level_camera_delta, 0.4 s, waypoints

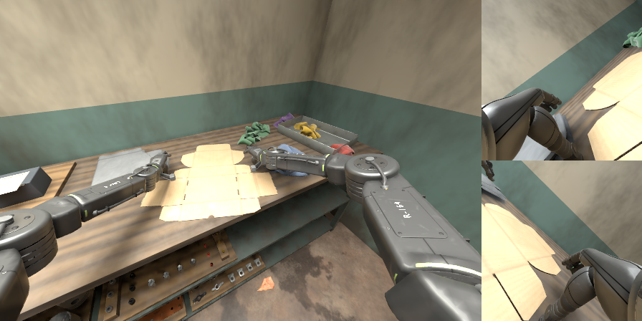R 43 463 633, -21 89 41, -39 -47 79, 81, tips 12 -10 103, 18 89 104, 3 90 105, -11 90 102, -24 88 86. L -333 457 586, -5 80 60, 12 60 -79, 81, tips 11 7 104, 18 -89 104, 3 -90 105, -11 -90 102, -24 -88 86. Base. Head -13 36. Camera 1296, 0 59 81, 100 0 0

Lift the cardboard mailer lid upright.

R500502475500506505500t501500500i500500500r500500500l500500500 L515503453501505493500t502506498 B500500500
